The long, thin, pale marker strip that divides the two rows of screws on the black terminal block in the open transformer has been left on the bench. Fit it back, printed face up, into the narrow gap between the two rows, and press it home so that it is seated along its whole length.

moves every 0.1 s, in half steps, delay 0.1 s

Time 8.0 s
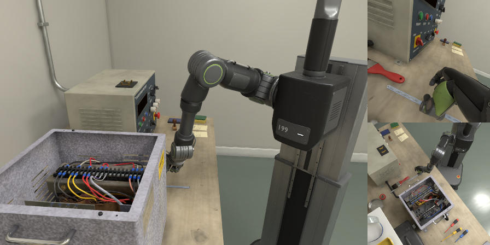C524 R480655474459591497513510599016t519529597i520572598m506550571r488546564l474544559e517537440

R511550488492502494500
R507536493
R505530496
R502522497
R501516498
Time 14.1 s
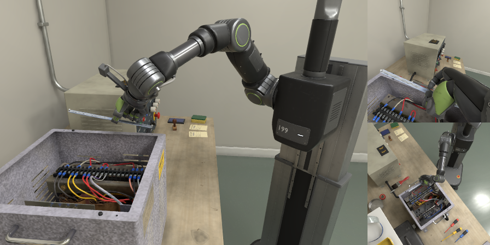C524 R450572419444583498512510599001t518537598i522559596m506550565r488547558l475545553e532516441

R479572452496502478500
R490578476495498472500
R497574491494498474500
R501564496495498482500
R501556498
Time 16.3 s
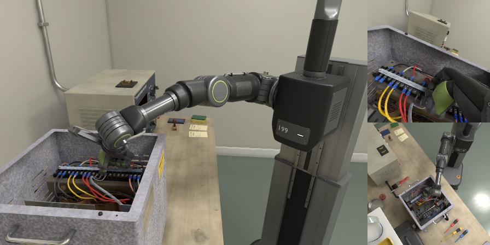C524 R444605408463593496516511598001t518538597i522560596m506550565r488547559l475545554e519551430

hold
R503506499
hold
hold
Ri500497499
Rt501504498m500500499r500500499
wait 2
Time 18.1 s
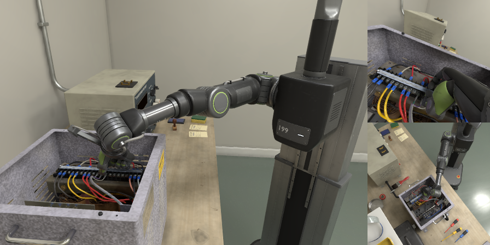C524 R444605408462593498521511597002t519537597i522560596m506550565r488547558l475545554e519559429

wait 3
R504504501
hold
hold
R506504502
R506506502500502500500e501502498
Re501510498
hold
hold
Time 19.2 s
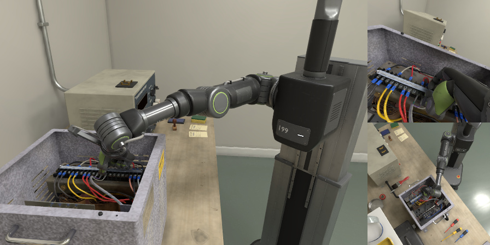C524 R444605408462592498522511597002t519537597i522560596m506550565r488547558l475545554e519559429

R504504501500502500500e504512498
R504504501501504503500e502514497
R504506501502504504500e501504498
R504506501502502504500e499486502
R503506502501502503500e499486502
Re499490502
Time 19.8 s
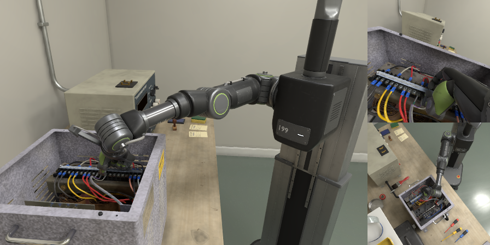C524 R444605408460591500523511597002t519537597i522560596m506550565r488547558l475545553e520559428

hold
Rt501505498
hold
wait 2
R502510501
R503516502
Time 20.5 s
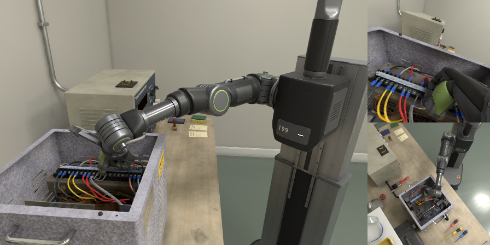C524 R444605408459591499524511597002t519537597i522560596m506550565r488547558l475545553e519557429

R502522501
R502526501
R502528501t500505499
R502524501
R502516501
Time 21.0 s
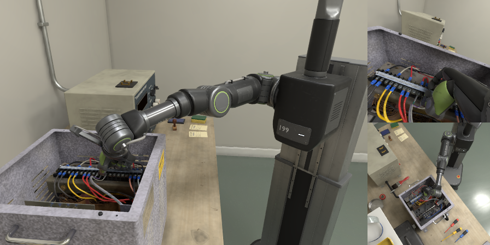C524 R444606408459591499523511597002t520536597i522559596m506550564r488547558l475545553e519558429

R502508501
R502502501
R502498501
R502496501
hold
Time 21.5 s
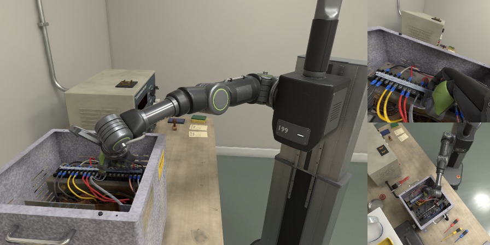C524 R444605408460592499524511597002t519536598i522559596m506550564r488547558l475545553e519556429

hold
Rt499502499i500498499
R503498499t499502499
hold
Rt500502500i500498500
hold
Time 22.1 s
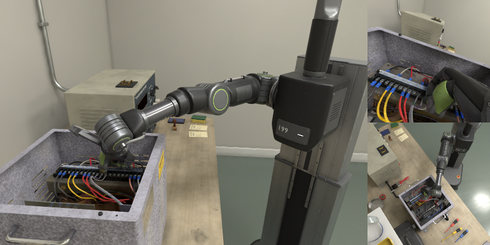C524 R444605408459591500524511596000t519542596i523556594m506550564r488547558l475545553e519556429

Rt500501500i500499500
Rt500502500i500499499
Rm500500501
R503496499i500498499r500500501
R503494499
R504492501
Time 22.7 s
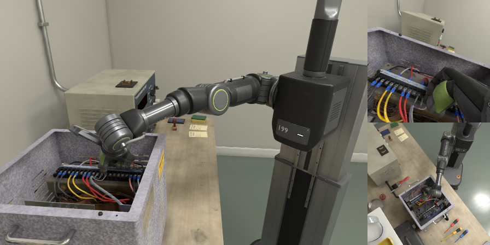C524 R444605408459591500524511596000t518542597i522556595m506550565r488547559l475545553e519557429

R504492501t500501499i500499499l500500501
R502492501500498500500t500498500i499503500m500500502r500500501
R502494501498496499500t500493501i499509502m500501503r500500502l500499502
R505494503497494498500t500491501i498511502m500501503l500498503
R508494506495492497500m500500502r500500502
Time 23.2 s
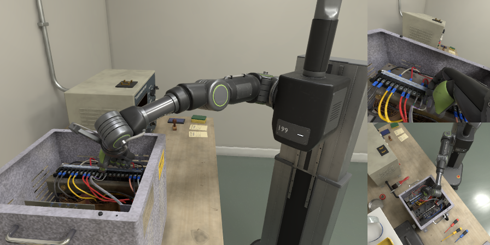C524 R444604408460592498522511597001t518539597i522561596m506550567r488547560l474544555e519554429

R509496508495492497500m500500502l500500501
R507496504497494498500r500499503l500501501
R505498503498496499500
Rm500500501
hold
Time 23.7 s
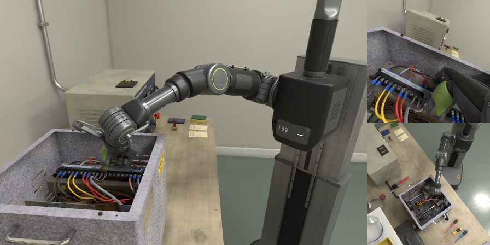C524 R445604409462592494517514598010t518533597i521568597m506551570r488546564l474544557e519543433

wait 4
R503500499
R503504499500502500500t501503498i501497499m500499499r500500498l500500499
R503506499t500502500i500498500m500499500r500501500l500500501
R503506499t500502499r500500499l500499500
R503504499500502500500t500500501m500500501r500500501l500500501
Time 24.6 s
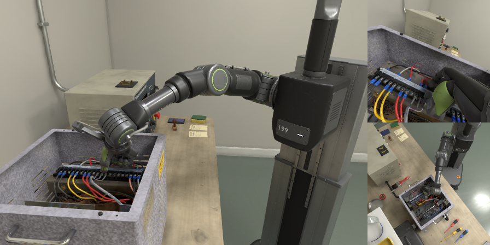C524 R445605409462592494518514597007t519535597i521566597m507550570r488546563l474544557e519544433

R503504499t500500499i500498499r500500499
Rt500500501i500501500r500500501
R503500499i500501500
Rt500500501
hold
Rt499499501
